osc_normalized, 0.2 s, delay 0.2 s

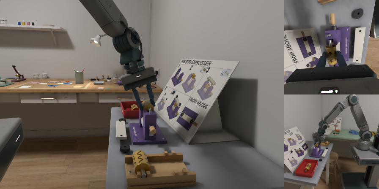R 581 60 108, 31 -8 -95, -92 21 -32, 33. Camera 339 -537 274, 34 92 -20, 94 -35 3

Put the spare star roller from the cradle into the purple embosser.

[0.001, 0.005, -0.067, 0.000, 0.000, 0.000, 0.75]
